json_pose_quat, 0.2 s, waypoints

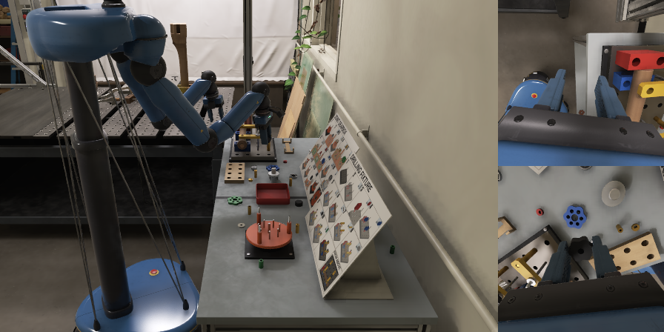R 591 -81 156, 15 3 -99, -74 -66 -14, 35. L 533 354 132, 18 6 -98, 79 -60 11, 46. Base. Camera -221 -1578 798, 40 82 -41, 90 -44 0
{"right": {"position": [0.591, -0.081, 0.156], "rotation": [0.047, -0.908, 0.411, -0.063], "gripper": 0.035}, "left": {"position": [0.533, 0.354, 0.132], "rotation": [0.013, 0.890, 0.445, 0.097], "gripper": 0.046}, "base": [0.000, 0.000, 0.000]}

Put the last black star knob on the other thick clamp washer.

{"right": {"position": [0.607, -0.023, 0.163], "rotation": [0.023, -0.970, 0.241, -0.033], "gripper": 0.000}, "left": {"position": [0.533, 0.355, 0.132]}}
